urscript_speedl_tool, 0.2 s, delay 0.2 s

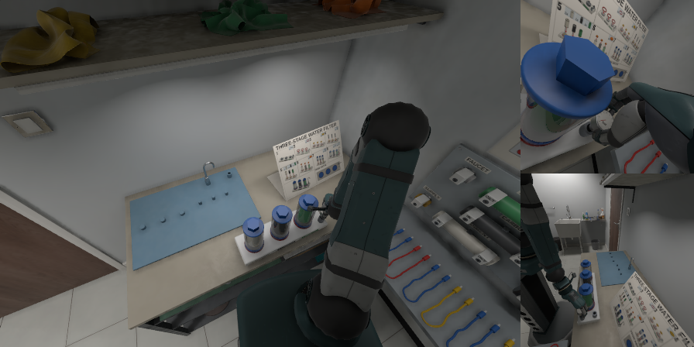R 283 779 458, 0 100 0, 36 0 93, 35, tips 15 21 124, 24 71 125, 6 71 125. Base. Head -10 49. Camera 893, 0 75 66, 100 0 0

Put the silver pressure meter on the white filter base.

speedl(in_tool([-0.002, -0.003, 0.022, 0.00, 0.00, 0.00]), a=5)
rq_move(202)
set_thumb([0.000, 0.000, 0.000])
set_index([0.000, 0.000, 0.000])
set_middle([0.000, 0.000, 0.000])
set_base([0.000, 0.000, 0.00])
set_head([0.00, 0.00])
